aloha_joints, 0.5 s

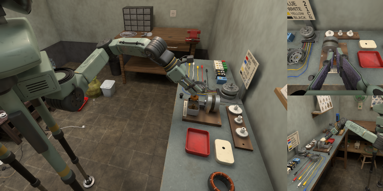R joints -40 101 70 120 -83 -64 142, 707 -274 134, 48 -54 -69, -75 -66 0, 7. Torso joints 570. Base. Camera 243 -603 524, 41 67 -62, 84 -55 -4
[-0.704, 1.766, 1.217, 2.086, -1.444, -1.114, 2.471, 0.06, 0.570, 0.000, 0.000, 0.000]

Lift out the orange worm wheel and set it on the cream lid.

[-0.515, 1.902, 1.206, 1.979, -1.475, -1.152, 2.352, 0.00, 0.570, 0.000, 0.000, 0.000]
